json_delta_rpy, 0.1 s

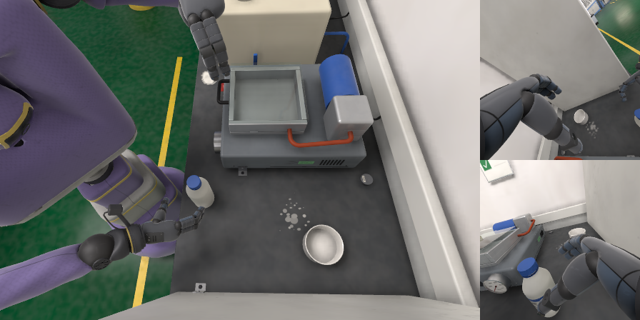R 424 150 162, -37 73 -58, 89 45 0, 83, tips 17 -11 104, 26 92 107, 7 92 107. L 371 358 480, 27 -3 -96, -89 37 -26, 83, tips 17 11 104, 26 -92 107, 7 -92 107. Camera 645 173 754, -32 28 -90, 70 71 -3

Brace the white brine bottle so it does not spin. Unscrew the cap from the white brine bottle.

{"right": {"position": {"x": -1.0, "y": -0.2, "z": -5.3}, "rotation": {"roll": -0.4, "pitch": -0.1, "yaw": -0.3}}, "left": {"position": {"x": 1.2, "y": -8.0, "z": -13.4}, "rotation": {"roll": 0.1, "pitch": 0.8, "yaw": -1.2}, "grip": 0.94}}
